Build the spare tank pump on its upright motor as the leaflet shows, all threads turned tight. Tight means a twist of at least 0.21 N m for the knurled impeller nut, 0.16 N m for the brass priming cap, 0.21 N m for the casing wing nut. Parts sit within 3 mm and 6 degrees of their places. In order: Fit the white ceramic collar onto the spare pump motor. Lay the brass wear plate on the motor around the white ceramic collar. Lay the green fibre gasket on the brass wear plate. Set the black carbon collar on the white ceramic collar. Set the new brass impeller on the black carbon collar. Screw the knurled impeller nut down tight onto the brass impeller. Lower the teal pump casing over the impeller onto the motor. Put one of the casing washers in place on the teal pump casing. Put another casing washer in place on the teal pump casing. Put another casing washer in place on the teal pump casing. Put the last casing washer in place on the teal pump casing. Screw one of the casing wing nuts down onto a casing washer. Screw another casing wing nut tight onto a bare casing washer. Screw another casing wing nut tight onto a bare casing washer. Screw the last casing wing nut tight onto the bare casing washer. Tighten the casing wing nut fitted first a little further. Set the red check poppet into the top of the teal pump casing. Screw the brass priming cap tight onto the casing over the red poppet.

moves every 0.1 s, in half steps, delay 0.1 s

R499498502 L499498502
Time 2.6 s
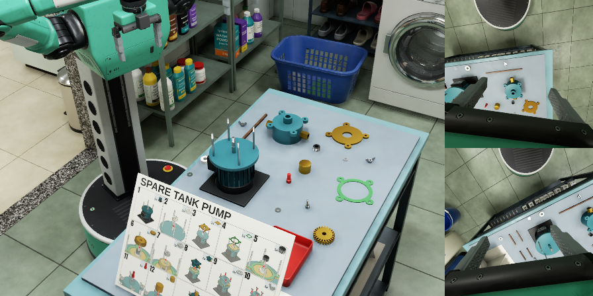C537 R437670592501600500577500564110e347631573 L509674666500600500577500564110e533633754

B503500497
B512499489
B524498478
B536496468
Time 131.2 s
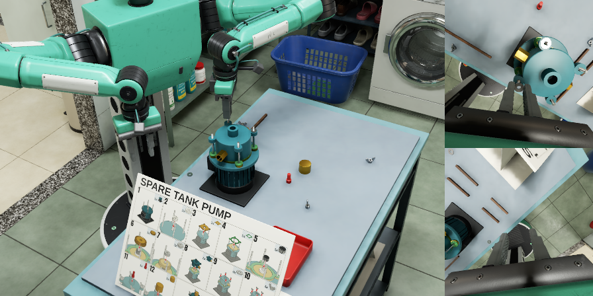C537 R440712528500600500409500460038e348644539 L495719581500600500483500401016e565659642

L499514504
hold
L501500503
hold
hold
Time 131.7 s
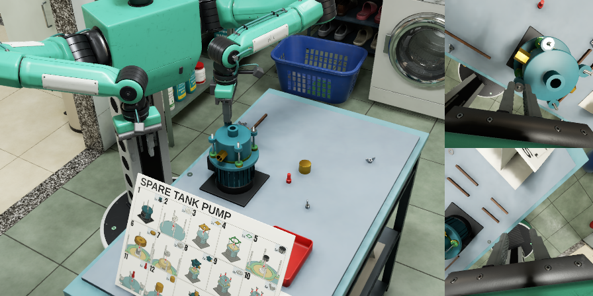C537 R440712528499600500409500460038e349644539 L495722581500600500483500401016e566661641

hold
L499510502e499502497
L499520502500500500514e501502498
L499516504e499506497
hold
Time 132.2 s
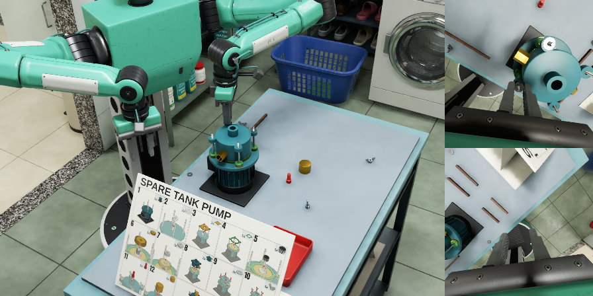C537 R440712528499600500409500460038e349644539 L495724581500600500483500401019e565661641

L501498503
hold
hold
hold
R510516521500500500495 L501472503
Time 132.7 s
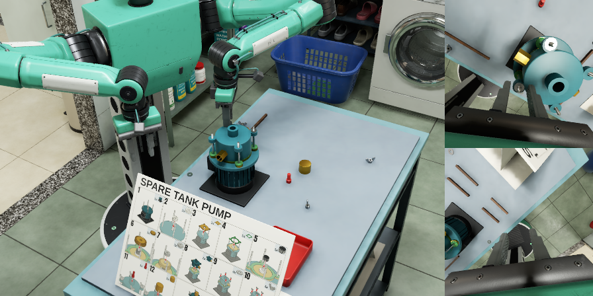C537 R440712528499600500409500460038e349645539 L495725581500600500483500401030e566662641

R521534544500498500500 L505446503
R533554569500496500500 L523432509
R540566586500494500500 L547434513
R545570594500492500500e576498482 L580452518e532490563
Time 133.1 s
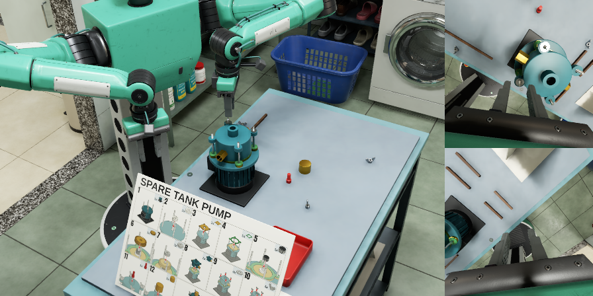C537 R445720538499600500409500458033e353645537 L498714581500600500483500401030e566658644

R547570593500492500500 L605472524e540504576
R546570595500494500500 L616492529e543518583
R545572594498494499500 L619504528e539528580
R542574590498492499500 L617510527e533526579
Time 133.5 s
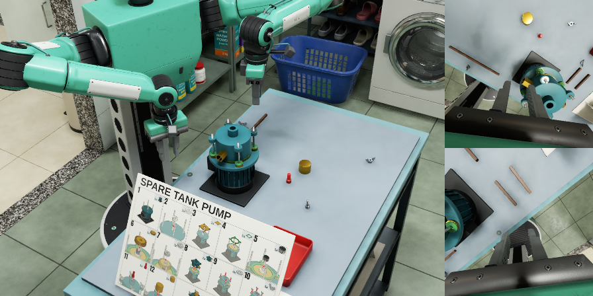C537 R454736557499600500412499453033e371644533 L520710586500600500483500401030e573658659

R540576586501492498500 L617512524
R535574575501494498500 L616512526
R527568560501496498500 L612510524
R514554536 L601506523e512520550
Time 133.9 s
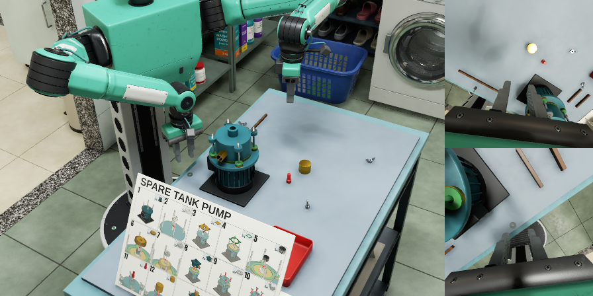C537 R463752574499600500414499449033e393649532 L545712591500600500483500401030e580664675

R503540517 L584502519e507510539
R498520503 L559498514
L538496509
R497498501 L517496504
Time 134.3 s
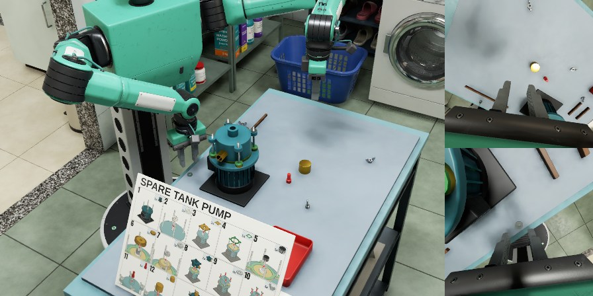C537 R464759577499600500414499449033e402654532 L561713594500600500483500402030e582667684

hold
hold
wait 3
R497500498 L494498498
hold
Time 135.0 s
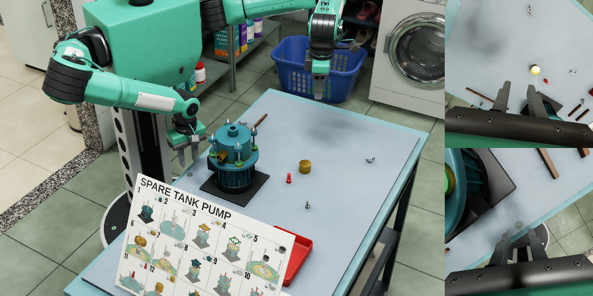C537 R464759577499600500414499449033e402654532 L563713595500600500483500401030e582668685

hold
R497498501
hold
hold
R499512502
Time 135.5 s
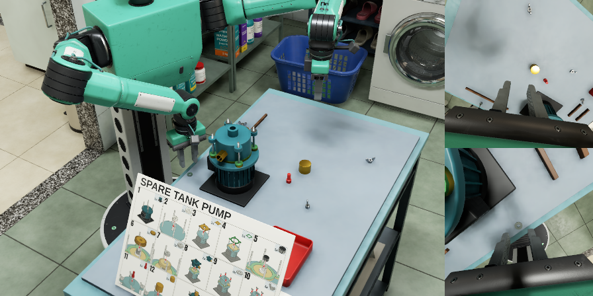C537 R464759577499600500414499449033e401654531 L562713594500600500483500401030e582668685

R499530502
R498542503
R499542502
R498538503e518522498
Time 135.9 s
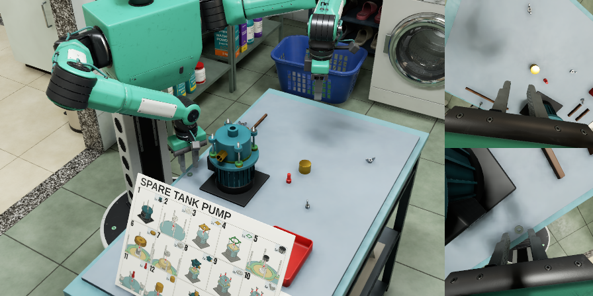C537 R464766577499600500414499449033e404658531 L562713594500600500483500401030e582668685

R497528501
R497516501 L496496502
R497506501
hold
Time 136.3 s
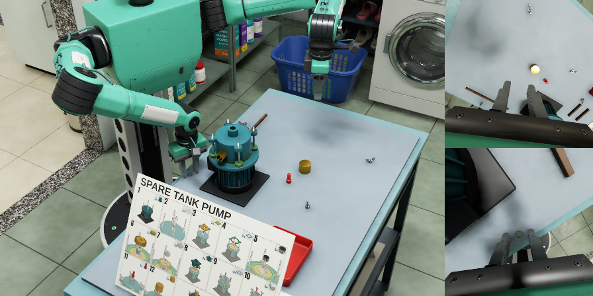C537 R464771577499600500414499449033e406661530 L562713594500600500483500401030e582668685

R497502501500500500476
hold
hold
hold
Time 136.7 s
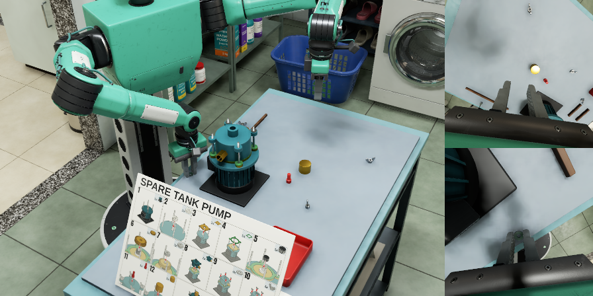C537 R465771577500600500414500449016e406661530 L562713594500600500483500401030e582668685

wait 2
R497476501
R497444501
R500410500500496500500
R501390498500494500500e459436513
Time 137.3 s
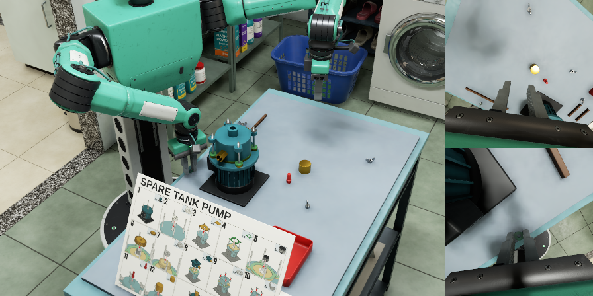C537 R465766577500600500414500449016e404658531 L562713594500600500483500401030e582668685

R507380493500490500500e457434517
R511380491500486500500e459444518
R516382487502480501500e463454516
R522384481502474501500
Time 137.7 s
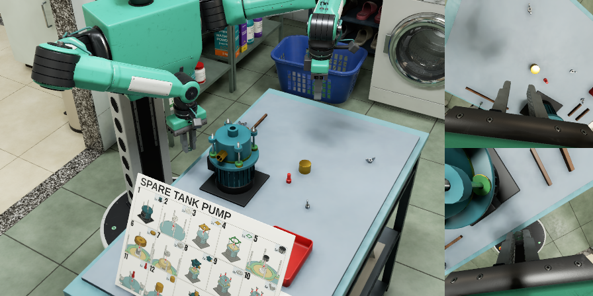C537 R466745576500600500417500444016e395645534 L562713594500600500483500401030e582668685

R531386473500462500500
R540394467500452500500
R549414461500444500500
R556440458500438500500
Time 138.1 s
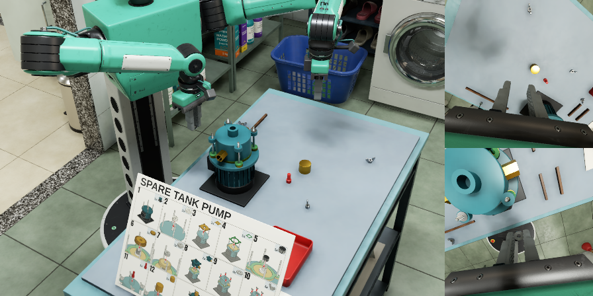C537 R473718571500600500436500423016e390638537 L562713594500600500483500401030e582668685

R551476462500442500500
R539508468500452500500
R520526482498472499500
R506528495e513514495
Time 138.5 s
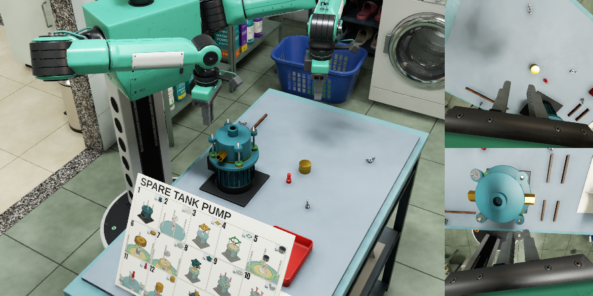C537 R483712563499600500471500404016e396642535 L562713594500600500483500401030e582668685

R499520502498498499500e508506498
hold
R497500501
hold
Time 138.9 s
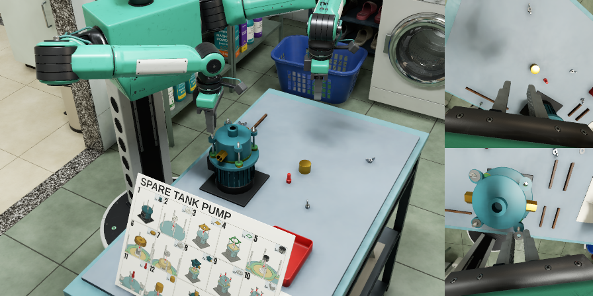C537 R484716562499600499476499403016e398644535 L562713594500600500483500401030e582668685

hold
R497504501
R497512501
R496520502
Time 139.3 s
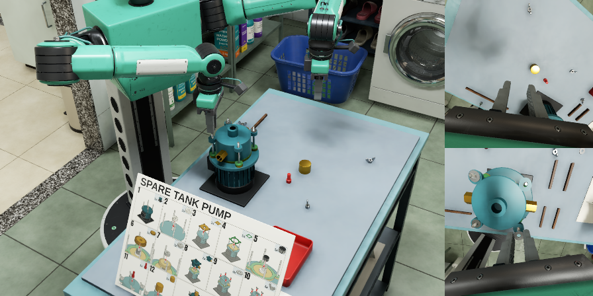C537 R484716562499600499476499403016e398644535 L562713594500600500483500401030e582668685

R496522502
R497516501
hold
hold
